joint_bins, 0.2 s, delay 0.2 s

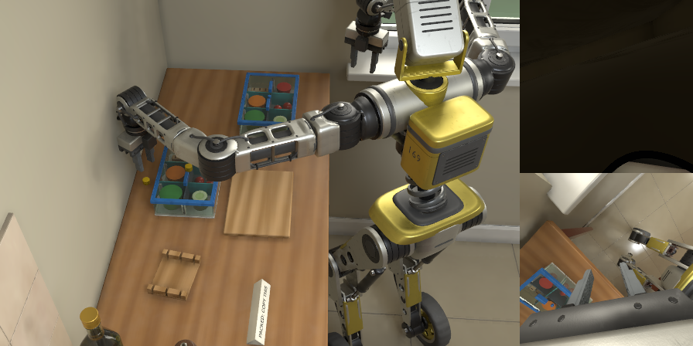R joints 99 25 -82 112 -78 98 145, 353 -47 171, 0 0 -100, -83 -55 0, 48. L joints 83 87 -81 69 89 -92 11, 352 626 88, 0 0 -100, 48 -88 0, 32. Torso joints 397. Base. Camera -888 872 1305, 63 -30 -72, -44 -90 -2

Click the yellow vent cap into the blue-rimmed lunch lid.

128 128 128 128 128 128 128 111 124 127 126 127 130 134 132 75 128 128 128 128
